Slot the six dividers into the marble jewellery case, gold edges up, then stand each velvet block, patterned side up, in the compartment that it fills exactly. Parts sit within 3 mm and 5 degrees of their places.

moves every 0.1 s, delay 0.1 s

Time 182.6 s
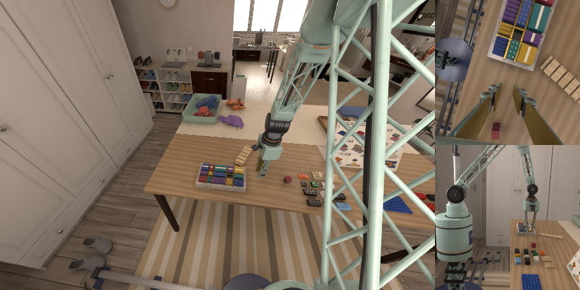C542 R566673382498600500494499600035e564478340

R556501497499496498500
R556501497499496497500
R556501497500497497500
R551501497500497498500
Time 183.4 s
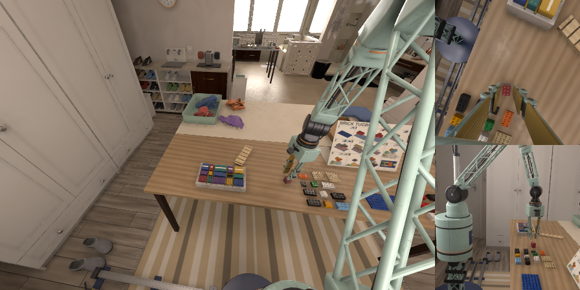C542 R604674380499600500486500599035e590481337

R507503500
R502503500
R500502501500499499500
hold
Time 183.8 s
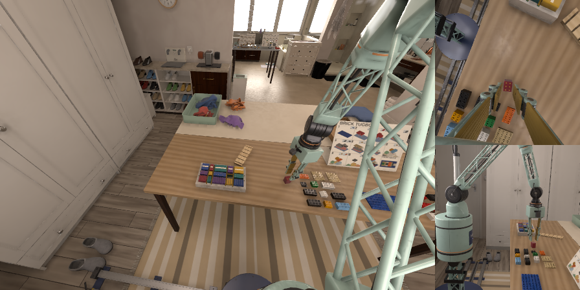C542 R605675380500600500485500599035e590481337

hold
hold
R500500500500500500508
hold
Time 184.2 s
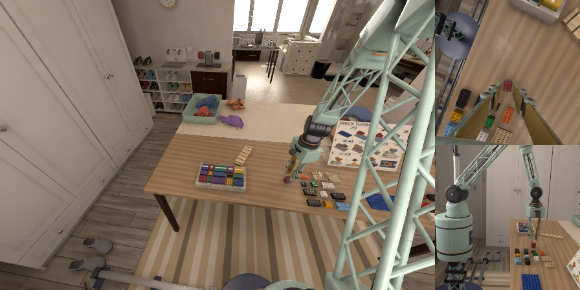C542 R605675380500600500485500599035e590481337

hold
hold
R500503500
R499508500500499500500
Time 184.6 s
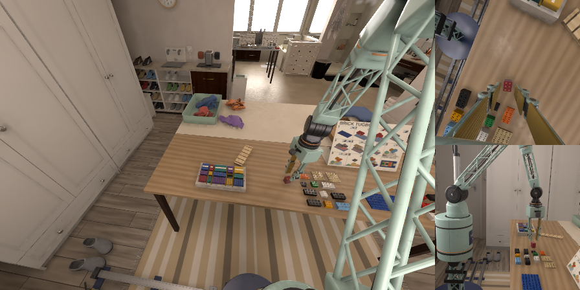C542 R605675380500600500485500599043e590482338

R499511501
R499510501500499500500
R500507500
R500505500
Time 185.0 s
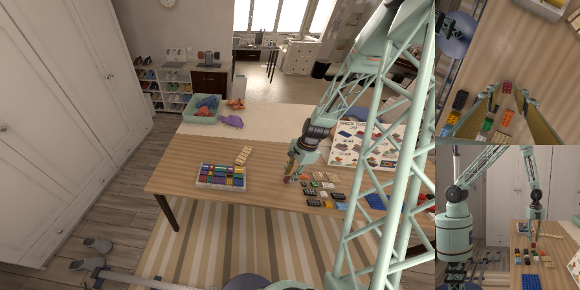C542 R605679380500600500483500599043e591484341

hold
hold
hold
R500500500500500500460
R500500500500500500460
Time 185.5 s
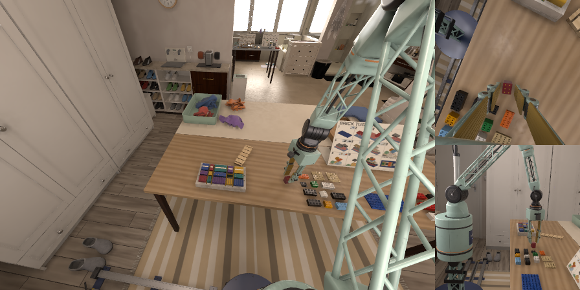C542 R605680380500600500483500599043e591485341

R500500500500500500460
R500500500500500500465
hold
hold
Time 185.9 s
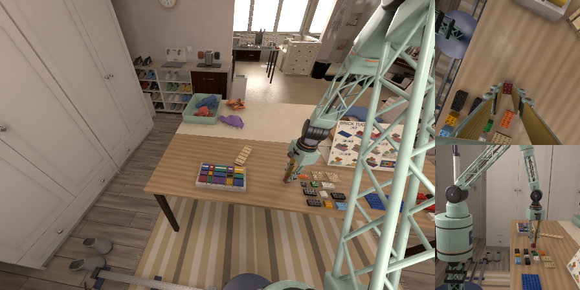C542 R605680380500600500483500599026e591485341

R500499500
R499490500
R497479500
R485468500500501500500
R472464501499503500500
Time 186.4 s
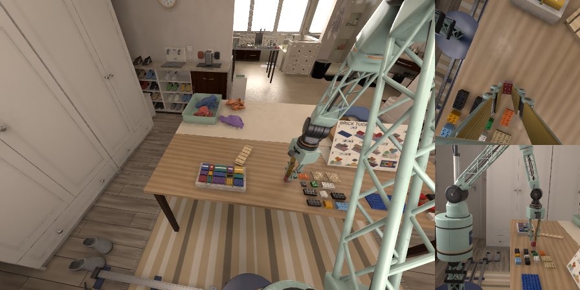C542 R604674380500600501483499599026e588479336

R458471502499504500500
R450483502499505500500
R445494502499505501500
R443498501499505502500
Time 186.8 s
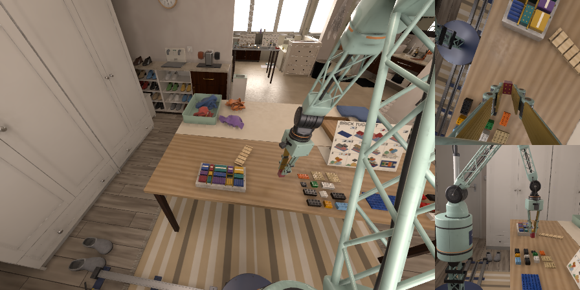C542 R586664381502600500490500599026e572472331

R443500502500505502500
R443501502500505502500
R444501502500505502500
R444502502500505503500
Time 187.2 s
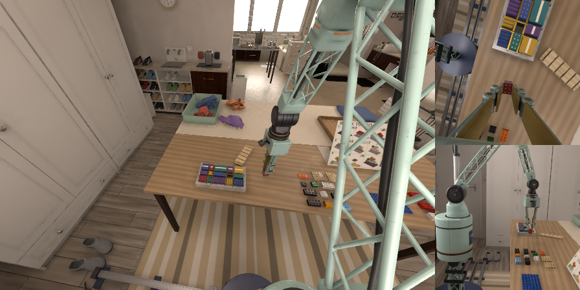C542 R563664381502600500497500600026e556472332

R443502502500505503500
R443501501500505503500
R443501501500506502500
R445501502500505502500
